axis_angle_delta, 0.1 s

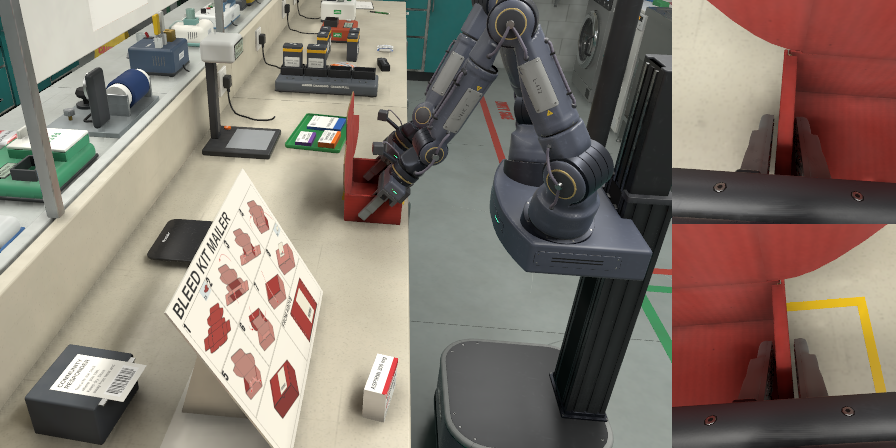R 504 -82 31, 64 -5 -77, -2 -100 5, 17. L 504 128 28, 62 2 -79, -1 -100 -4, 18. Base. Camera 471 1431 744, 7 -86 -50, -100 -9 3

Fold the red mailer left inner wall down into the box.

right position: -2.1 0.4 2.4; rotation: -0.23 -0.94 -0.27 1.3; gripper: 2.8
left position: -2.0 -0.2 2.8; rotation: 0.21 -0.96 0.21 3.0; gripper: 2.6
base: 0.0 0.0 0.0
